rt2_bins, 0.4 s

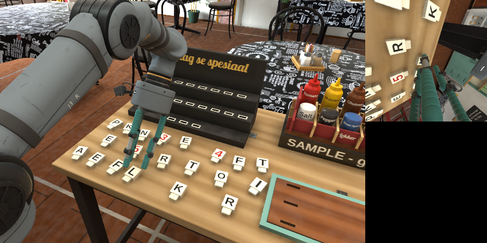R 532 63 46, -56 6 -83, -51 -81 28, 42. Base. Camera 153 -252 511, 74 35 -58, 43 -90 1

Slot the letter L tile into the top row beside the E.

0 128 128 114 129 129 125 170 128 128 128
